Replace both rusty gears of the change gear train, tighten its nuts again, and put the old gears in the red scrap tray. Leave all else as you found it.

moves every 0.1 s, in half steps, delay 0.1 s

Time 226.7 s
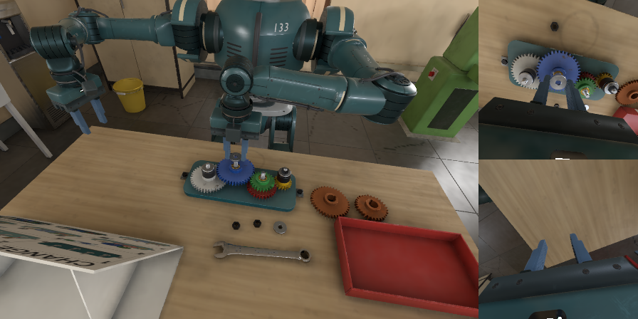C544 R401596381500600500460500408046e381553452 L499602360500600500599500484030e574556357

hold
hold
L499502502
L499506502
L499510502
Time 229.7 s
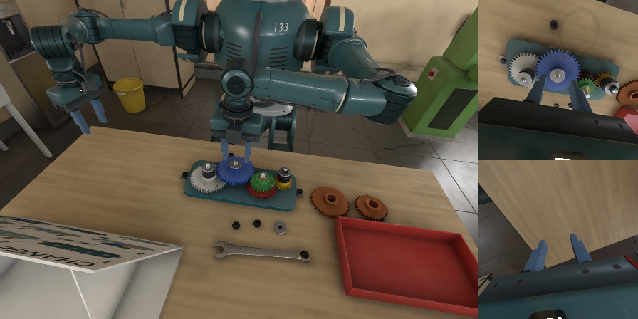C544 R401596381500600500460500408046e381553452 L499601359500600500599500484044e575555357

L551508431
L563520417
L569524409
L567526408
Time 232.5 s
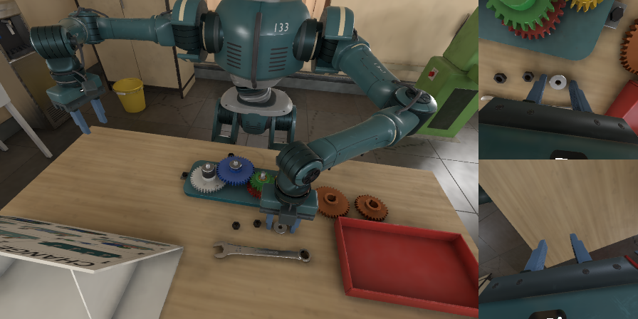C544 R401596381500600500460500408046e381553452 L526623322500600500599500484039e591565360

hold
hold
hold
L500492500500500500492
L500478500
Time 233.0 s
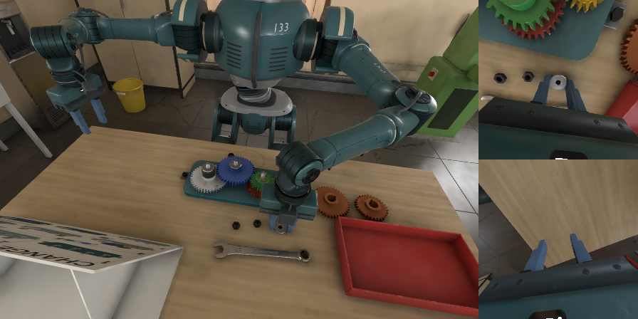C544 R401596381500600500460500408046e381553452 L526622322500600500599500484030e591564360

L500464500
L500462500
L500470500
hold
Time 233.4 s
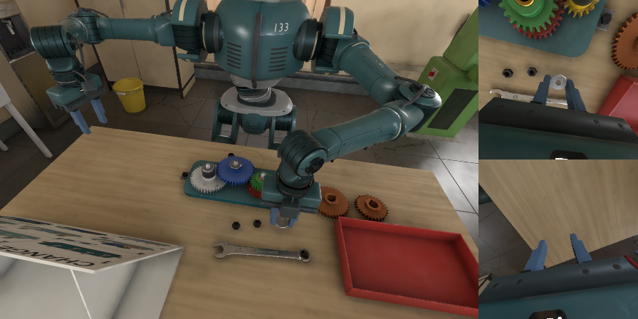C544 R401596381500600500460500408046e381553452 L526616322500600500599500484030e592562360

hold
hold
hold
L493488517
L485472539
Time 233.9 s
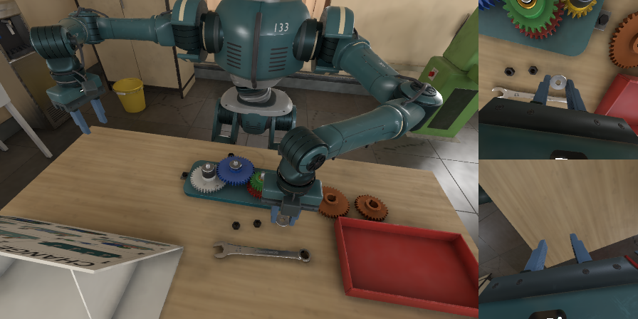C544 R401596381500600500460500408046e381553452 L525614324500600500599500484030e592561360

L476452566
L472442583
L470442584
L472450578
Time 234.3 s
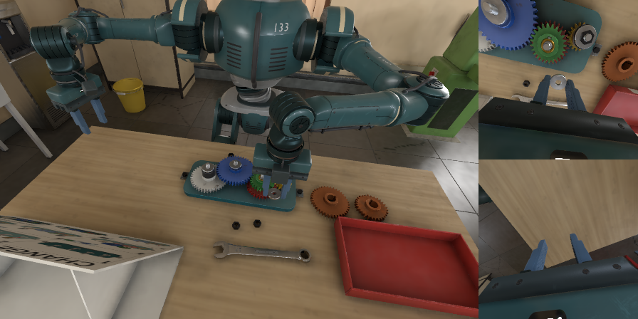C544 R401596381500600500460500408046e381553452 L521605337500600499599500484030e593558360

L477472564
L483496549
L489514529
L495520511
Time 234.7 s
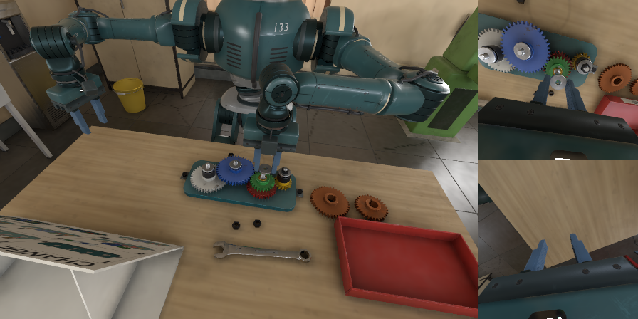C544 R401596381500600500460500408046e381553452 L516601350500600500599500484030e591556359

L499516502
hold
hold
hold
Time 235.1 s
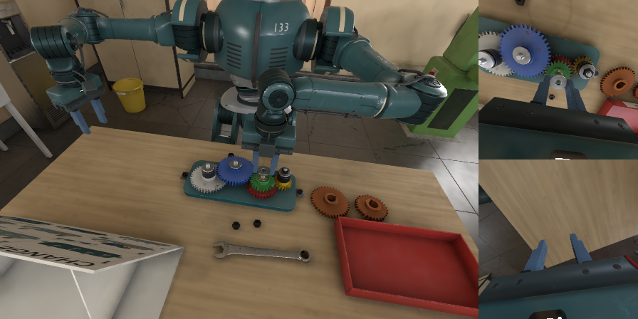C544 R401596381500600500460500408046e381553452 L516603350500600500599500484030e591557359

L500502500
L500506500
L500510500
L500512500
L500512500
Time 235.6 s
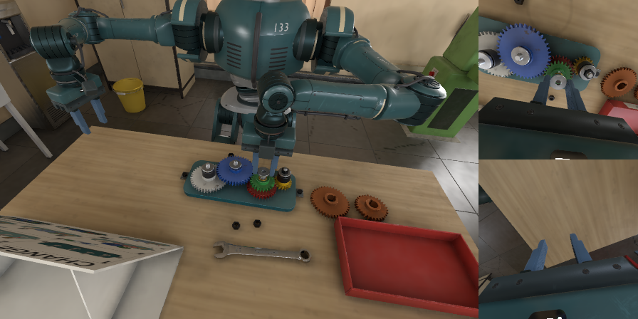C544 R401596381500600500460500408046e381553452 L516605350500600500599500484030e591558359

L500512500
L500510500
L500510500
L500510500
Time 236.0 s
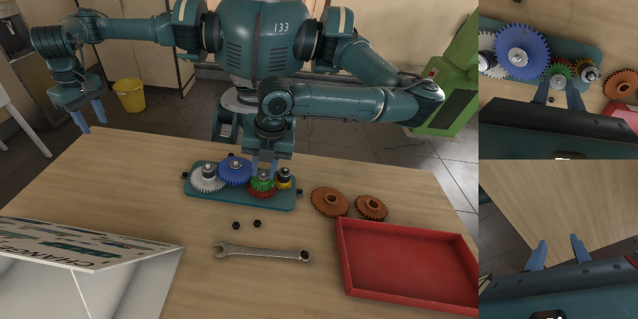C544 R401596381500600500460500408046e381553452 L516607350500600500599500484030e591559359

L500512500
L500508500
L500504500
hold
hold
L500500500
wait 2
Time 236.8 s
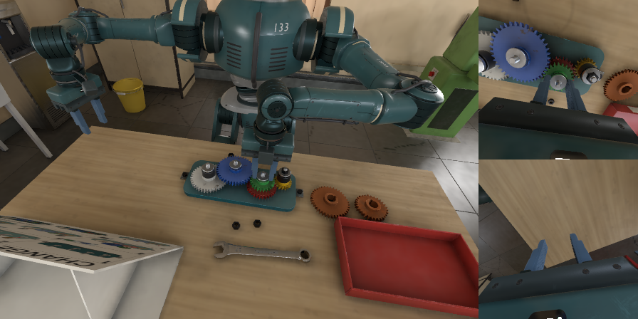C544 R401596381500600500460500408046e381553452 L516608350500600500599500484030e591559360

hold
L500500500500500500514
hold
hold
hold
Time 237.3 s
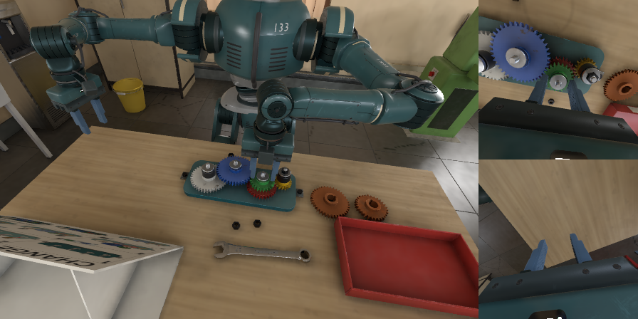C544 R401596381500600500460500408046e381553452 L516608350500600500599500484044e591559360

L500494500
L500476500
L499458494500486500500
L498452486500452500500
